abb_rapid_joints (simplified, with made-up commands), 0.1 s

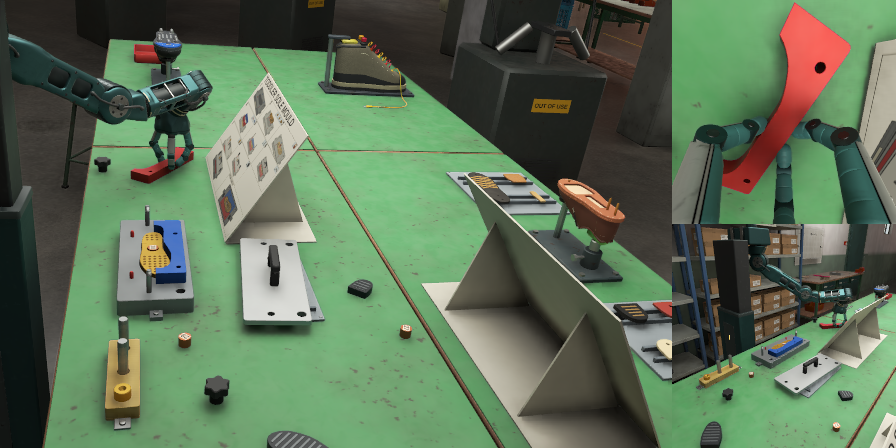R joints 50 51 46 40 -107 81, 476 -361 23, 0 0 -100, -53 -85 0, 29, tips 0 -31 153, 16 9 149, -16 9 149. Torso joints 675. Base. Camera -1311 -400 746, 87 -22 -44, -19 -98 11
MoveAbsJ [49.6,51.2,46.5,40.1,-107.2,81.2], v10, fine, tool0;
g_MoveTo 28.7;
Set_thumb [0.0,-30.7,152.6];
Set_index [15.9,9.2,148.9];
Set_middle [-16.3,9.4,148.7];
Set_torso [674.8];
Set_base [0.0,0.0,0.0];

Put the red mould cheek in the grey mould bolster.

MoveAbsJ [49.5,51.1,46.8,40.0,-107.3,81.4], v20, fine, tool0;
g_MoveTo 13.7;
Set_thumb [0.0,-4.1,141.5];
Set_index [2.9,-1.8,141.0];
Set_middle [-3.3,-1.6,140.8];
Set_base [-0.1,0.0,0.0];
